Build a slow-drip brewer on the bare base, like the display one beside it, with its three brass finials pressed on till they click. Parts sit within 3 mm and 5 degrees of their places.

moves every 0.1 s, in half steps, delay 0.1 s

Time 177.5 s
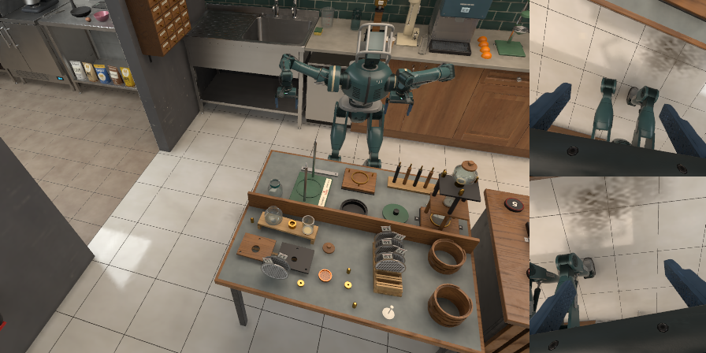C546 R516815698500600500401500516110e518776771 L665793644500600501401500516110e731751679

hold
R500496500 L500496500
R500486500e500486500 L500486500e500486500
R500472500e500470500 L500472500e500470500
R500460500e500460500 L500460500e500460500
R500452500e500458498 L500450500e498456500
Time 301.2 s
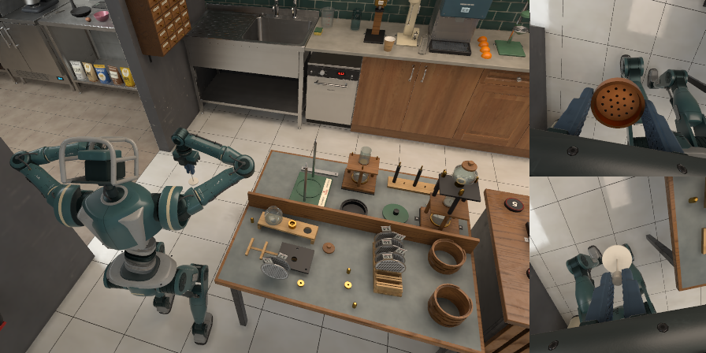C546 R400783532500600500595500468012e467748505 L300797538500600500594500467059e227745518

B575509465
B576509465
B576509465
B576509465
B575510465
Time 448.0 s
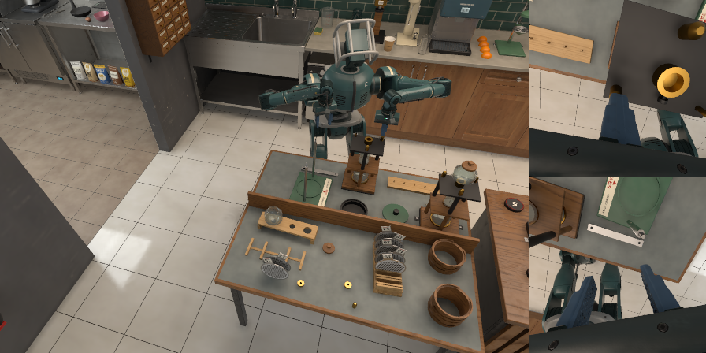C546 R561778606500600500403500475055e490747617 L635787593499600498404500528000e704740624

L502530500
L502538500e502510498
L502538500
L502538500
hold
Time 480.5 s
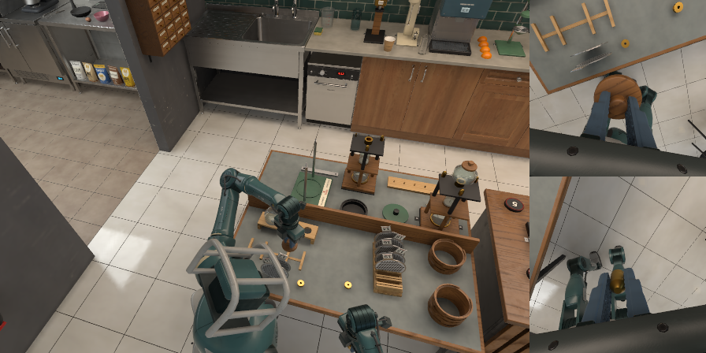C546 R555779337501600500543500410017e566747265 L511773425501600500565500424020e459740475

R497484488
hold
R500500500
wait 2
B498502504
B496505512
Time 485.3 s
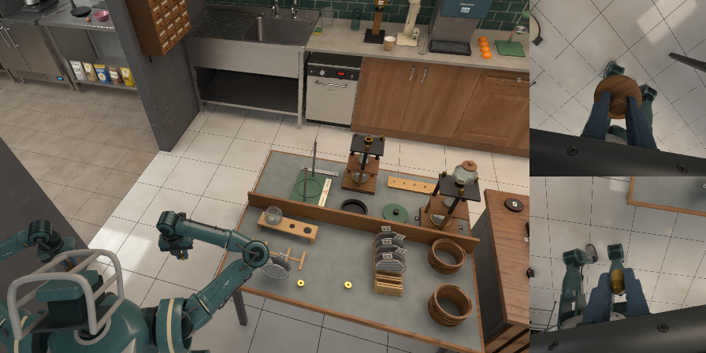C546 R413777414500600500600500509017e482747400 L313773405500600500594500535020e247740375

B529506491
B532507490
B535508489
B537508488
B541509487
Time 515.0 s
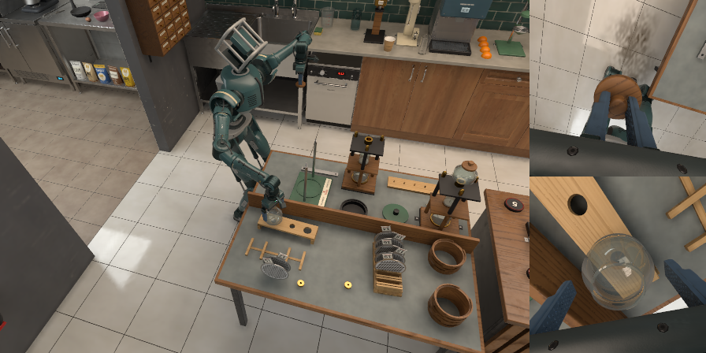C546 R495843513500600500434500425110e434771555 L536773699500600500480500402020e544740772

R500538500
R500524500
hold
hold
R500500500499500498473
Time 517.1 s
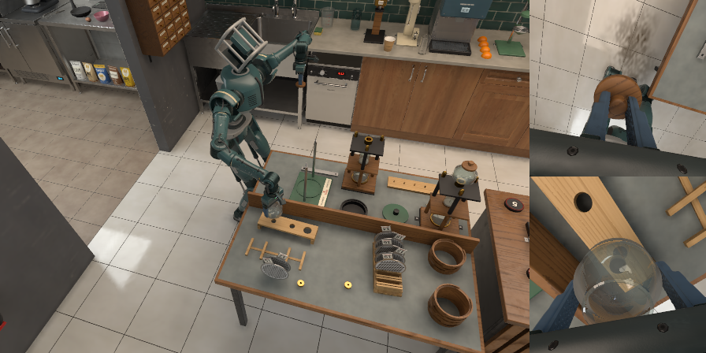C546 R495836516501600500434500425090e432769555 L536773699500600500480500402020e544740772

R498426582
R498432591
R496434592
R497436594
R498434596
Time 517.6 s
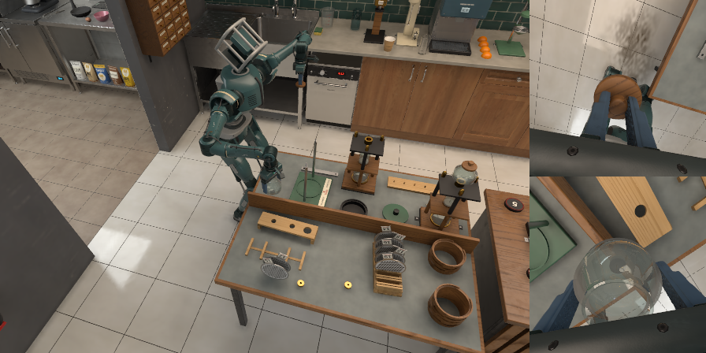C546 R494816538501600499434500425090e421764555 L536773699500600500480500402020e544740772

R497434594
R497436594
R500434595503500501500e509480500
R500434595e518474500
R500434595
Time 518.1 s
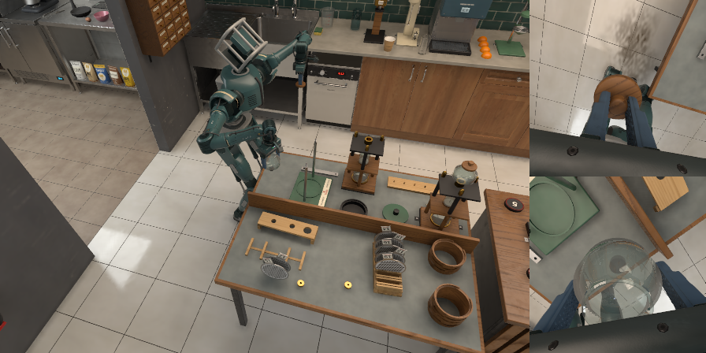C546 R493798564501600499434500425090e419761556 L536773699500600500480500402020e544740772

R498434596
R498434596
R500434595
R500434595
R499434593e551450512
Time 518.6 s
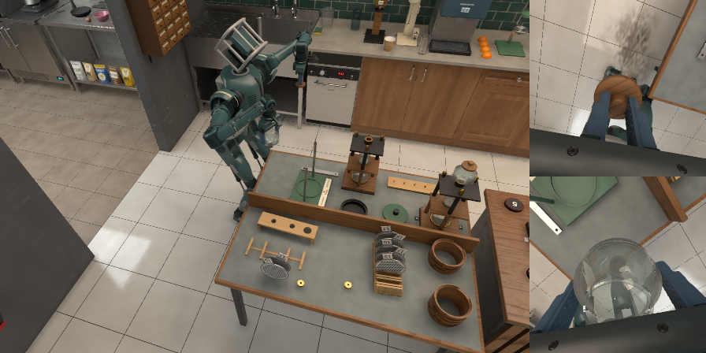C546 R492781589500600499434500425090e428753556 L536773699500600500480500402020e544740772

R499438589e549446515
R499446580e541444519
R498458562e526448520
R499472541e515462517
R499484521
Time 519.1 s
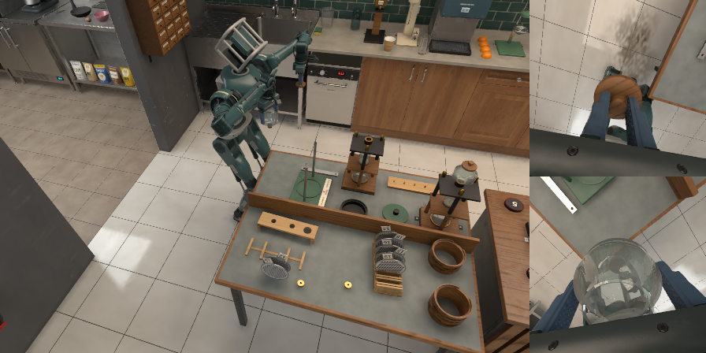C546 R491767609500600499434499425090e439739560 L536773700500600500480500402020e544740772

hold
hold
hold
R501500502
B500503499
B500507497
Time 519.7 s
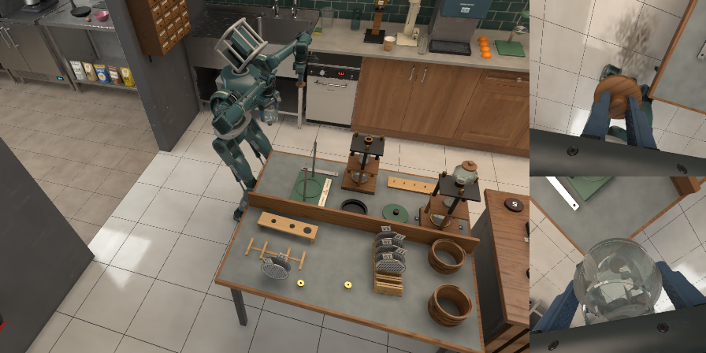C546 R491766610500600500434500425090e440737561 L536773699500600500480500402020e544740772

B500512495
B500517493
B500521491
B500525489
B500529487
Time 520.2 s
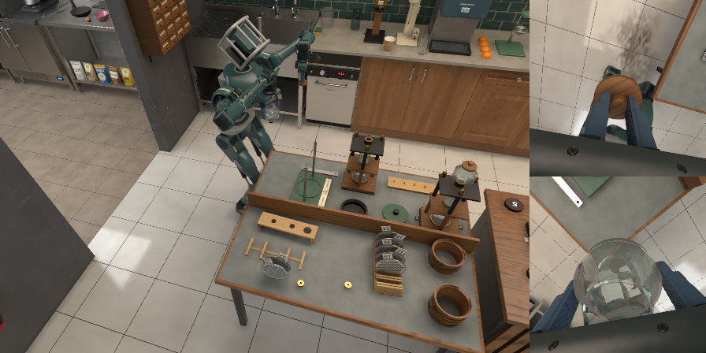C546 R493766617500600500432500427090e441737568 L540773705500600500478500403020e549740776

B500532486
B500534485
B500535484
B500536484
B500537484
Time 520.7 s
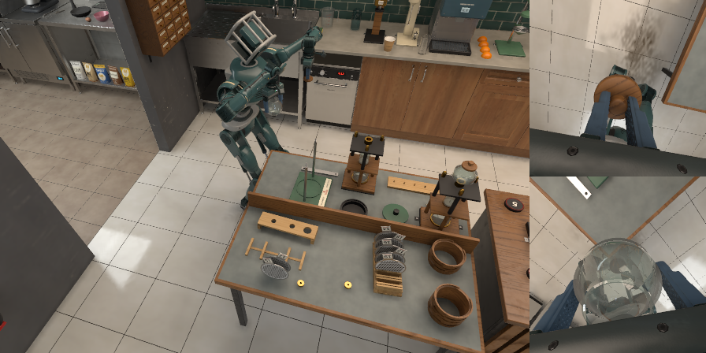C546 R497766630500600500428500431090e442737584 L549773715500600500472500404020e562740786

B500537484
B500535484
B500533485
B500531487
B500529488
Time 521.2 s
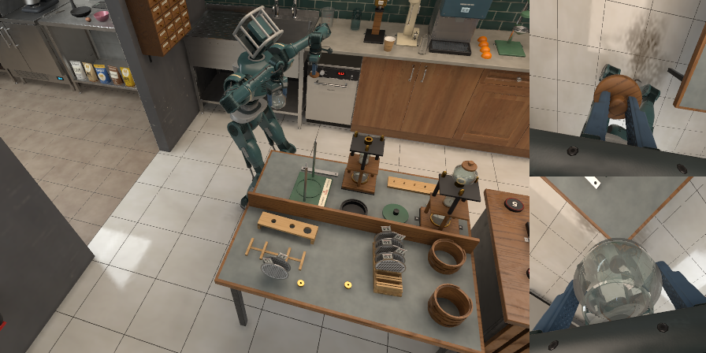C546 R502766644500600500424500435090e445737601 L559773726500600500467500406020e576740796

B500525489
B500521490
B500516493
B500512495
B500507497
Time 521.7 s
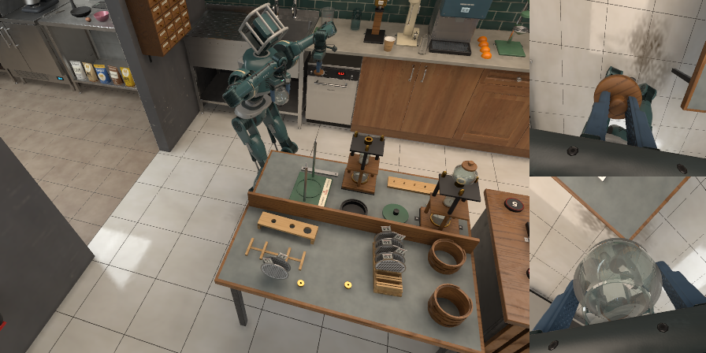C546 R506766653500600500422500438090e447737613 L566773733500600500463500407020e586740802

hold
hold
hold
B501502499
B503504496
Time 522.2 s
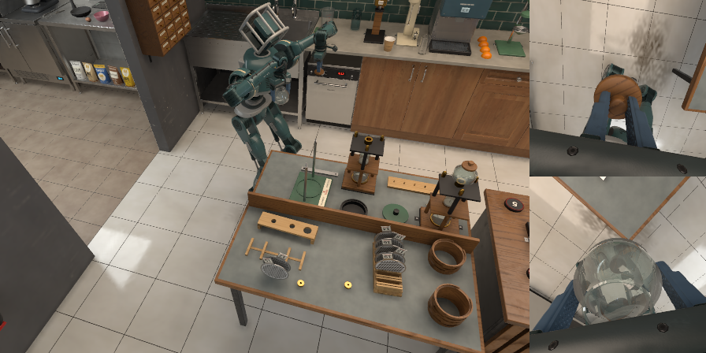C546 R506766654500600500421500438090e448737614 L566773733500600500463500407020e587740803

B506507491
B510510487
B513513484
B516516480
B519519476
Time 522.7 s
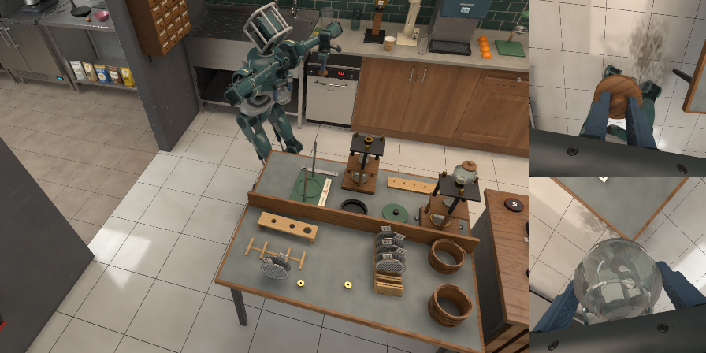C546 R510766653500600500419500442090e449737616 L573773730500600500459500409020e595740800

B521521473
B524523470
B526526467
B529528464
B531530462
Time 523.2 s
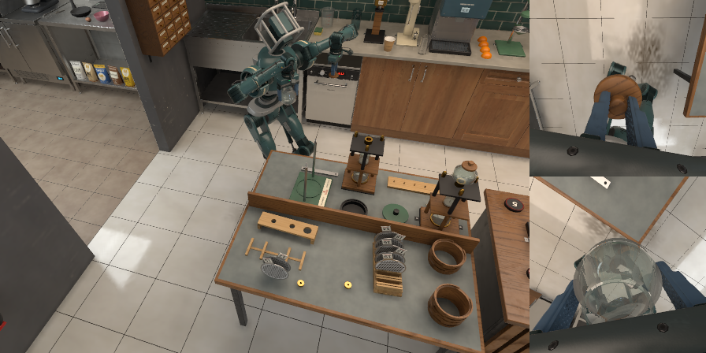C546 R517766652500600500413500451090e453737622 L589773721500600500449500414020e618740788

B533532459
B534533457
B536534455
B537535454
B538536452
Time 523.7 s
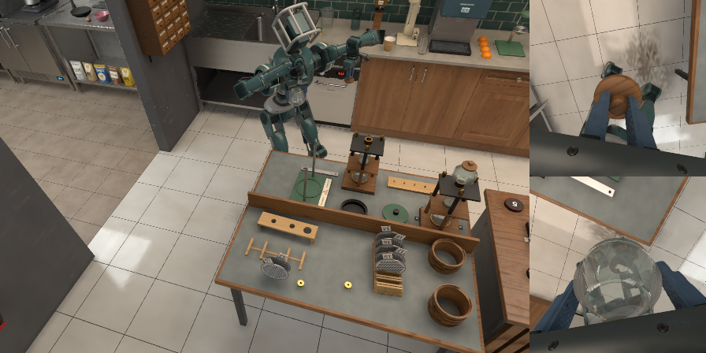C546 R528766648500600500406500466090e460737629 L610773705500600500436500423020e649740767

B539537452
B540538451
B540538451
B539537451
B539537452
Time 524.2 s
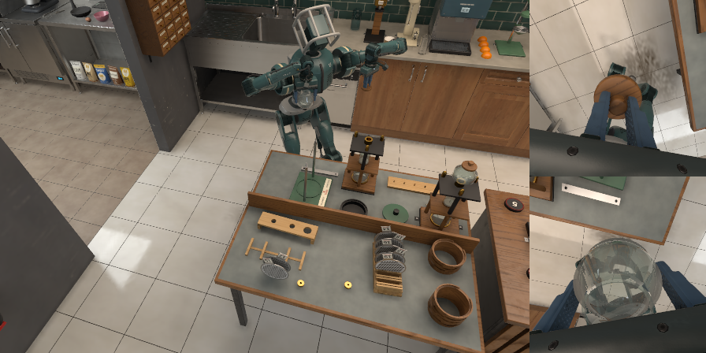C546 R542766641500600500401500486090e471737637 L633773680500600500421500438020e686740730

B538536452
B537536453
B536535455
B535533457
B533531459
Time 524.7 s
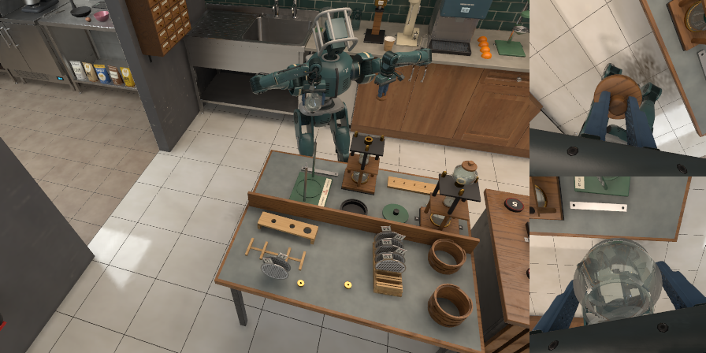C546 R550766634500600500400500502090e479737640 L647773658500600500413500451020e705740702

B531530461
B529529463
B527527466
B525524470
B522521473
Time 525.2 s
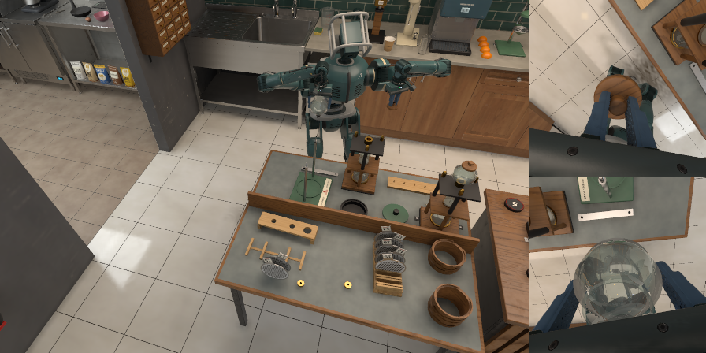C546 R557766626500600500401500516090e487737643 L656773637500600500407500464020e720740671

B519518476
B516516479
B513514483
B510511487
B507507491
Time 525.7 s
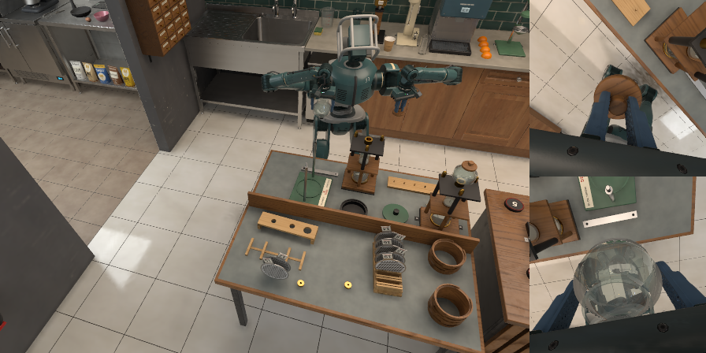C546 R560766622500600500403500524090e493737644 L660773624500600500404500472020e727740651

B504504495
hold
hold
R524500488 L516488488
R552504472 L534476474
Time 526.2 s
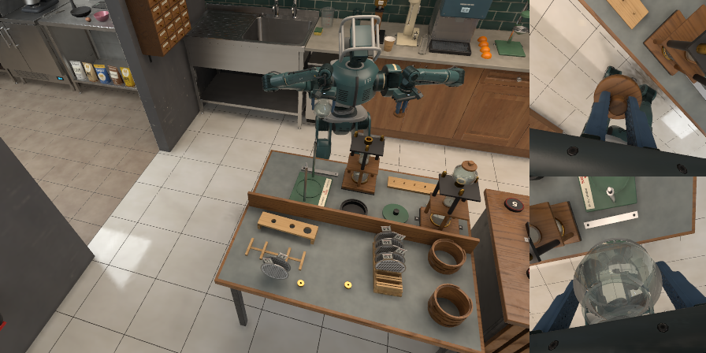C546 R561766621500600500403500525090e494737644 L661773622500600500404500473020e728740647

R576506458 L552468460
R588506451500502500500 L558462454e508488522
R590506451 L554462456e504474526
R590506451 L546466464500500498500e500472522
R592506449 L534476474e498478516
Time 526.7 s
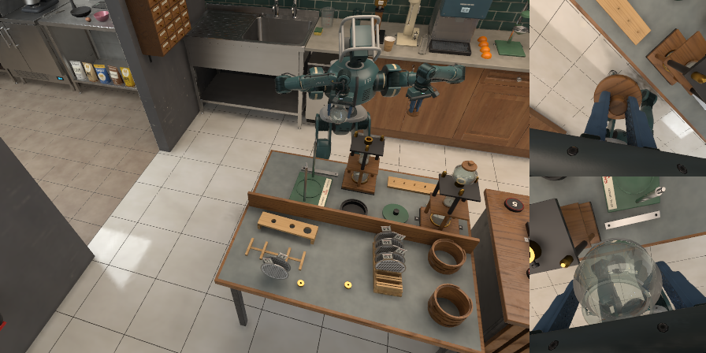C546 R583768609499600501403499526090e510732630 L674764611499600500404499473020e730738652

R594508447498502500500 L524484482e498486508
R592508449 L512492490
R590506449
R582506453
R572506460e578500488
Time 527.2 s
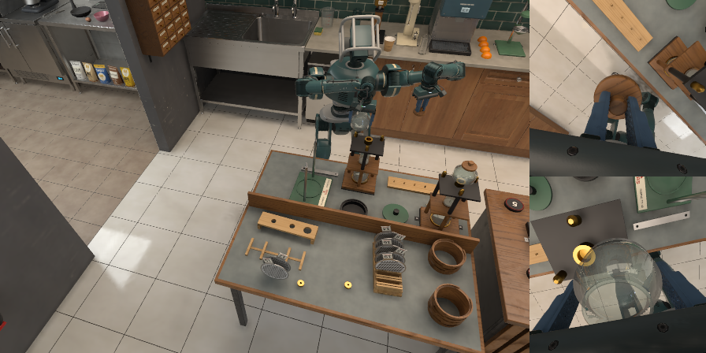C546 R607770595499600500404499527090e535730619 L678761607500600500404500473020e730735654

R554502470e558500494
R536500480e540500496
R518498490
hold
hold
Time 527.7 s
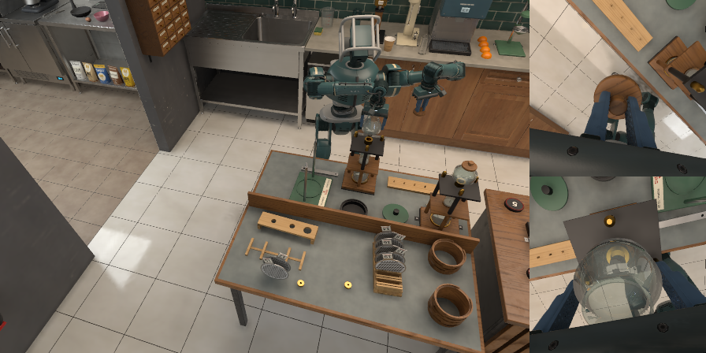C546 R618771589499600500404499527090e550730617 L678761607500600500404500473020e730735654

hold
R498498500500502500500
hold
R500500500
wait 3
R500512500500500498500
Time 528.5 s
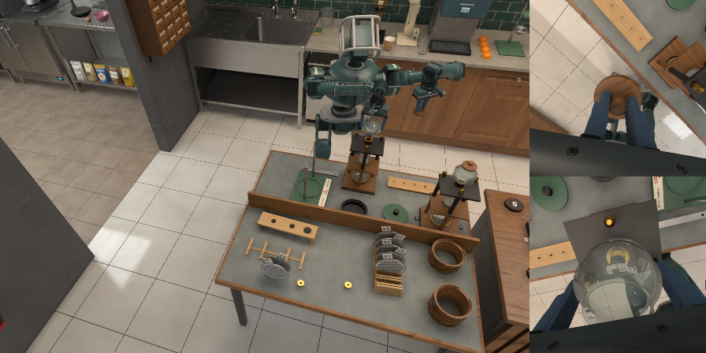C546 R618771589499600500404499528090e550730617 L678761607500600500404500473020e730735654

R500526500
R498528500
R498520500
R500516500
R500514500
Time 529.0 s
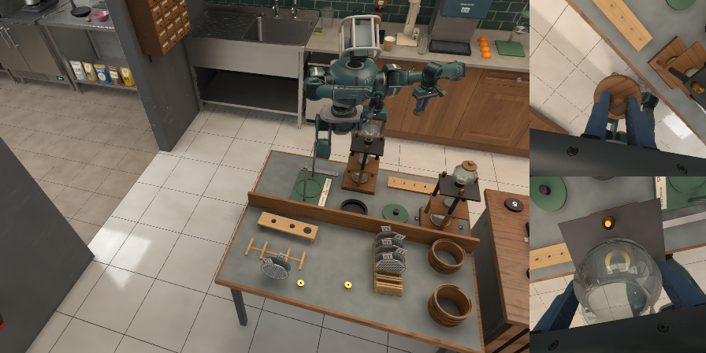C546 R618777589500600500404500527090e548733616 L678761607500600500404500473020e730735654

R500508500
hold
hold
R500510500
R500522500
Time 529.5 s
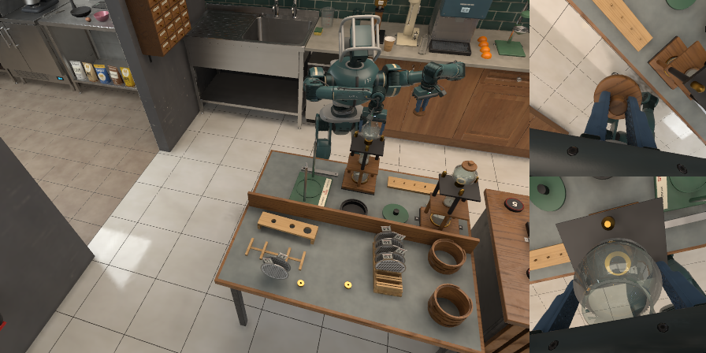C546 R618779589500600500404500528090e548734615 L678761607500600500404500473020e730735654

R500518500
hold
hold
hold
R500506500500500500516
hold
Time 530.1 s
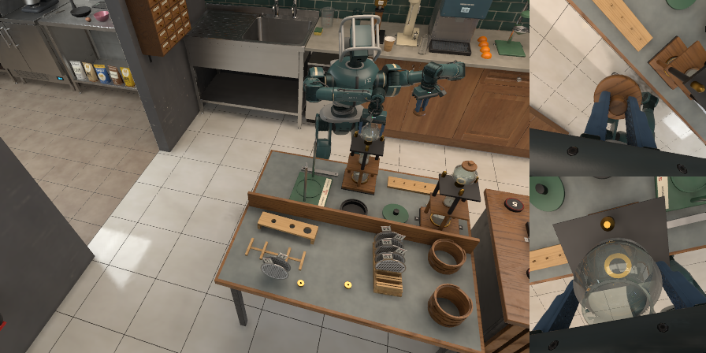C546 R618781589500600500404500528090e547735615 L678761607500600500404500473020e730735654

hold
hold
hold
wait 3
R500486500
R500460500
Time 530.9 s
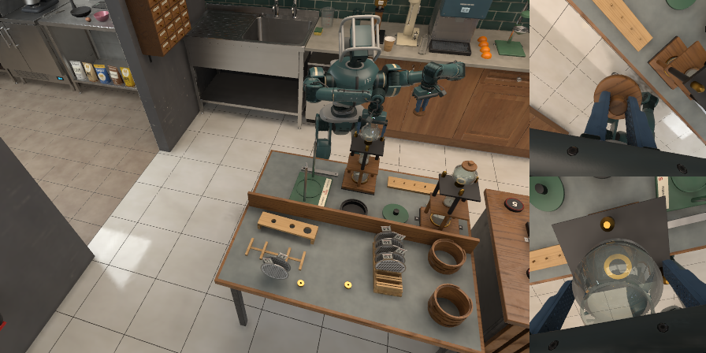C546 R618782589500600500404500528106e547735615 L678761607500600500404500473020e730735654

R500430500e510466516
R500410502e516458522
R496414514e510462522
R488438538e490470518
R478476558e464482514 L486498496500504500500
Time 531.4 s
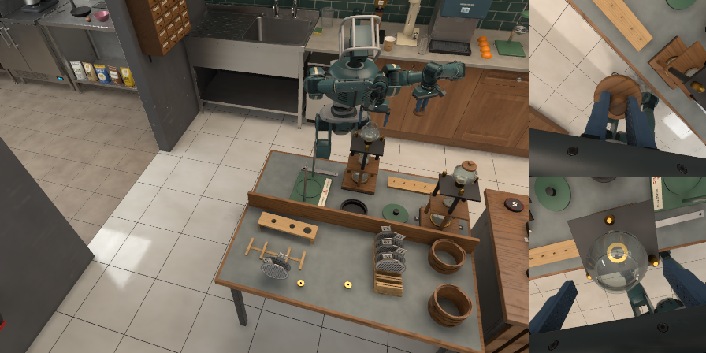C546 R618764590500600500404500528106e550727619 L678761607500600500404500473020e730735654

R470520572e444496508 L460496488500510500500
R460546576e432508504 L434494476500516500500
R450554572e428514506 L414494471500522500500
R440556564e426520508 L404494469498526500500
R432556554e424524512 L400492467498526500500
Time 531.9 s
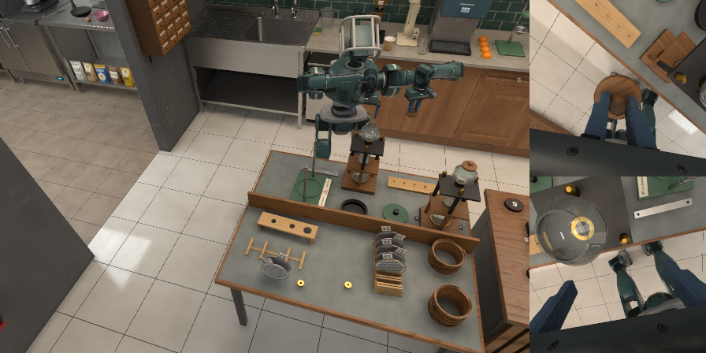C546 R609768609500600499404500528106e535726621 L665760603500600500401500484020e722730646

R426556542e420528517 L400494467500526502500
R420556532e416532523 L402494467500526502500
R420550522 L402492467498526502500
R424542512 L402494467498526500500
R438532506 L408494469498524500500
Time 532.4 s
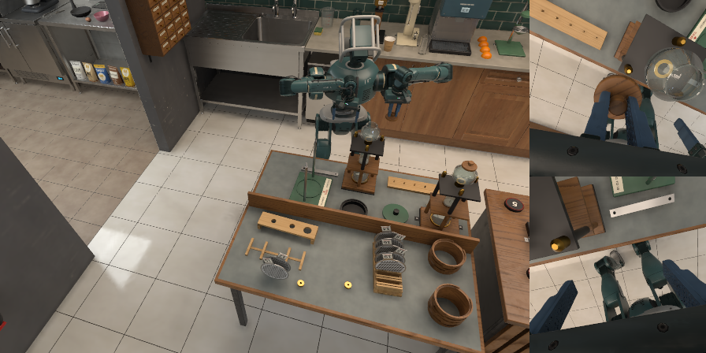C546 R588783620500600499404501528106e513734627 L638758594499600500400499509020e701724631

R456524502 L416494473500522500500e418492473
R476514502 L434496478500518500500e432492482
R490504502 L454498484498512500500
R498500500 L474498490498506502500
L490498496
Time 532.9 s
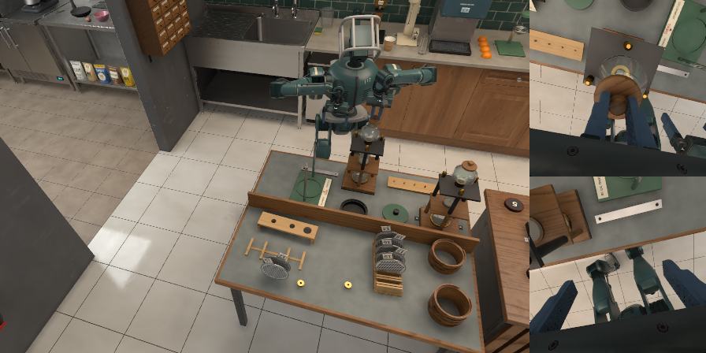C546 R578788621500600500404500528106e503739631 L618757588500600500404500527020e681723624

L498500498
hold
hold
hold
L502510506502500498500
L502522510
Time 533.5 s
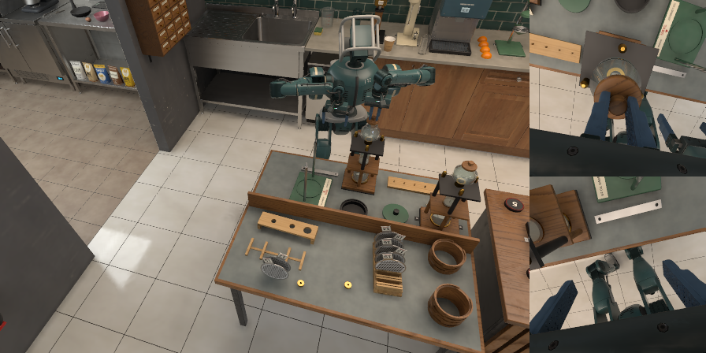C546 R578788621500600500404500528106e503739631 L616757587499600499404499528020e680723624

L502522510
L504516508502500500500
L502508504
hold
hold
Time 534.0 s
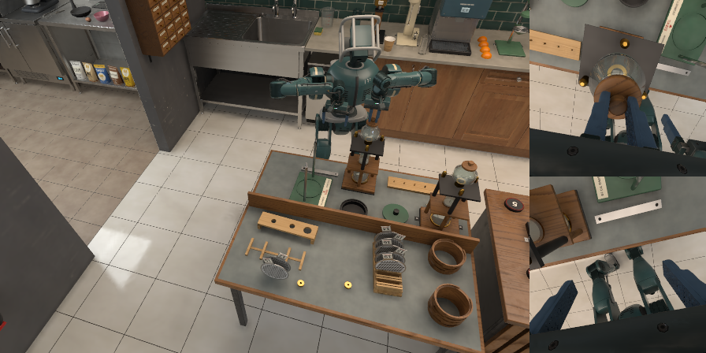C546 R578788621500600500404500528106e503739631 L617761589500600501404500528020e682724623

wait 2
L502508500
L502516502498500500500
L502518502
L500516500
L500510500
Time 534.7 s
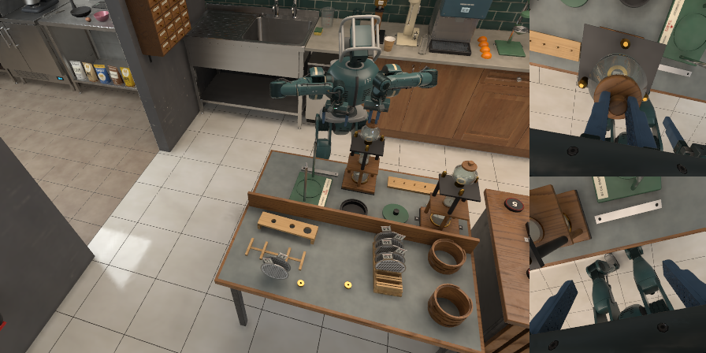C546 R578788621500600500404500528106e503739631 L617764589500600500404500528020e683725623

L500506500
hold
hold
R476500498500500500483 L500506500500500500516
R450500498500500500465
R438500498
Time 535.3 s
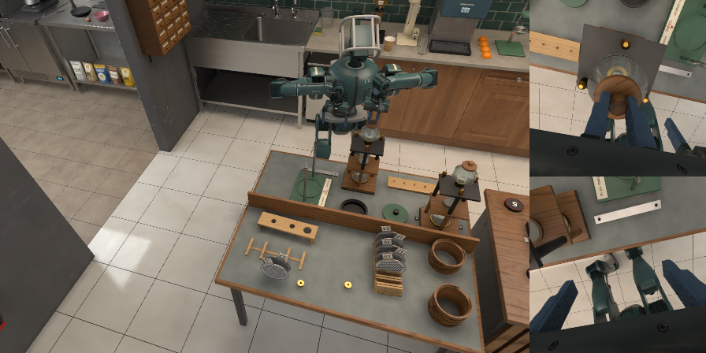C546 R576788621500600499404500528101e502740633 L617765589500600500404500528023e683726623

R440500500502500500468 L498498500
R448500500 L500474500
R458500500 L504446502500500500505
R476500500 L520430514e502468524
L540434530500500500509e526456540
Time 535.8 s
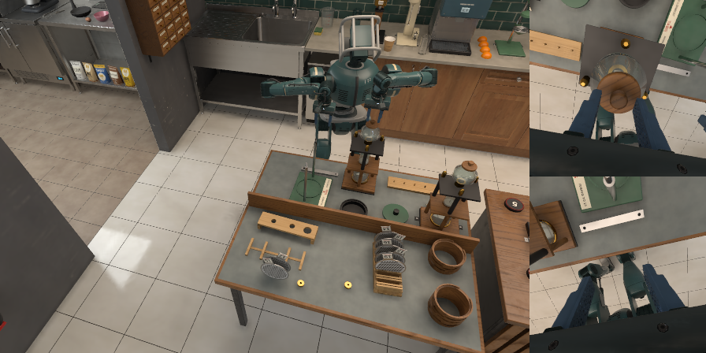C546 R561788620500600500404500528060e490746643 L617759589500600500404500528041e682724624

L566460544e560468546
L582488553500498500507e586490541
L582504553e588506537
L570504550500500500503e574510536
L552504538e554512530
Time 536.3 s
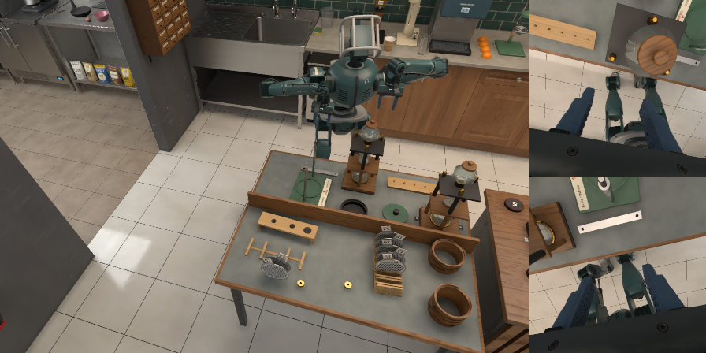C546 R561788620500600500404500528060e490746644 L635750601500600500404500527057e699718635

L536500526
L518500512
hold
hold
hold
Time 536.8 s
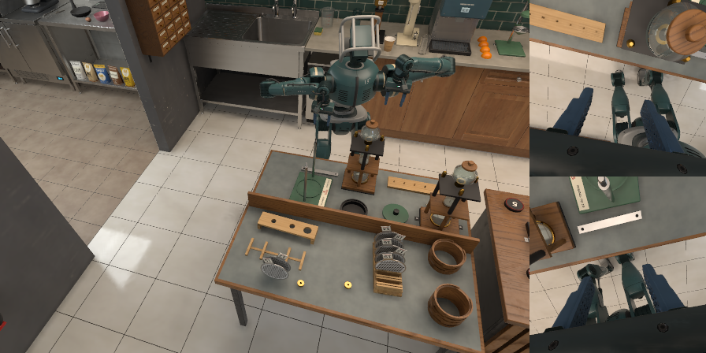C546 R561788620500600500404500528060e490746644 L643751607500600500404500527060e707720639

hold
L500500500500498500500
hold
hold
hold
hold
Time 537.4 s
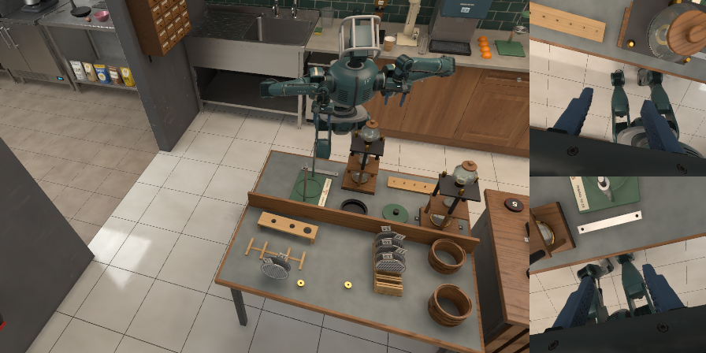C546 R560788620500600500404500528060e490746644 L643751607500600500404500527060e707720639

hold
hold
hold
hold
hold
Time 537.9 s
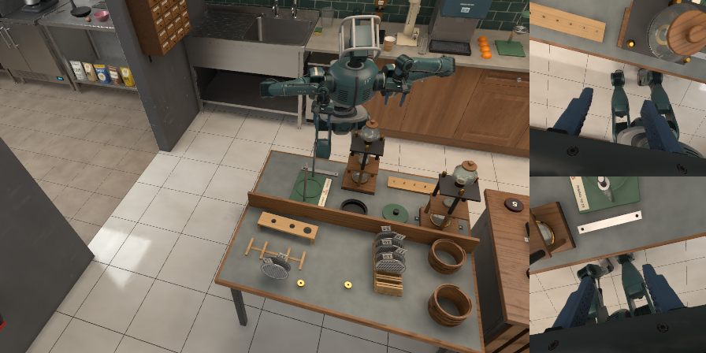C546 R560788620500600500404500528060e490746644 L643751607500600500404500527060e707720639

done
